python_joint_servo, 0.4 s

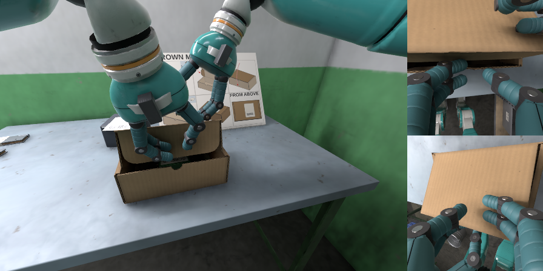R joints 67 42 -41 88 87 -86 141, 508 -72 158, 0 46 -89, 1 -89 -46, 20, tips 0 -19 146, 12 18 146, -12 18 146. L joints 70 30 -58 110 -128 89 -6, 440 -35 119, 34 -24 -91, -6 -97 23, 20, tips 0 19 145, 12 -18 147, -12 -18 147. Torso joints 483. Base. Camera 197 -23 267, 86 -22 -47, -25 -97 0
right.servo_j([1.169, 0.731, -0.717, 1.537, 1.513, -1.500, 2.456])
right.gripper.move(0.020)
right.move_thumb(0.000, -0.019, 0.146)
right.move_index(0.012, 0.018, 0.146)
right.move_middle(-0.012, 0.018, 0.146)
left.servo_j([1.224, 0.518, -1.015, 1.927, -2.236, 1.547, -0.101])
left.gripper.move(0.020)
left.move_thumb(0.000, 0.019, 0.145)
left.move_index(0.012, -0.018, 0.147)
left.move_middle(-0.012, -0.018, 0.147)
torso.move(0.483)
base.move(0.000, 0.000, 0.000)

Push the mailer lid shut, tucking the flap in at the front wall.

right.servo_j([1.131, 0.737, -0.723, 1.578, 1.497, -1.481, 2.469])
right.gripper.move(0.022)
right.move_thumb(0.000, -0.020, 0.145)
right.move_middle(-0.012, 0.022, 0.147)
left.servo_j([1.207, 0.516, -1.033, 1.944, -2.262, 1.543, -0.084])
left.gripper.move(0.021)
left.move_index(0.012, -0.021, 0.147)
